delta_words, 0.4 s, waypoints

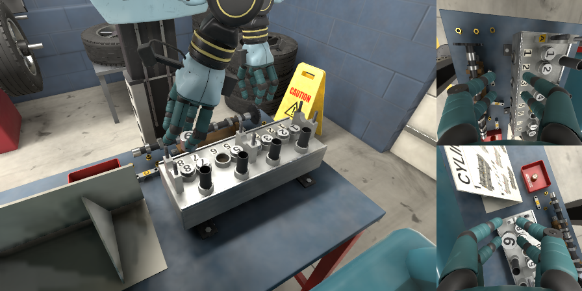R -67 256 323, -39 92 -7, -17 0 99, 21, tips 19 -18 131, 19 19 131, -19 20 131, -19 -20 131. L 104 329 575, 11 98 -18, 48 -21 -85, 42, tips 19 29 131, 19 -29 131, -19 -30 131, -19 29 131. Base. Camera 509, 0 66 75, 100 0 0

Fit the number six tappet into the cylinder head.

R right 61 down 93 away 78 cw 12 tipright 1t500500500i500500500m500471486r500530486 L left 117 down 100 away 32 cw 1 tipleft 1 open 1t500500500i500500500m500500500r500500500 B500500500
